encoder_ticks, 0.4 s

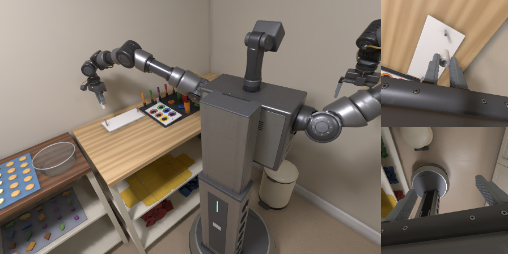R joints -31 140 54 119 -75 40 160, 427 -310 272, 0 0 -100, 0 -100 0, 110. L joints 35 128 -112 53 -40 64 44, -149 846 179, 1 0 -100, -8 100 0, 19. Torso joints 686. Base. Camera -635 -288 754, 60 54 -59, 63 -77 -7
1692,3644,2664,3396,1190,2505,3866,110,2446,3499,776,2645,1591,2773,2547,19,686,0,0,2048

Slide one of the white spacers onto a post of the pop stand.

1692,3643,2664,3397,1189,2504,3866,110,2500,3480,710,2609,1608,2771,2532,13,686,0,0,2048
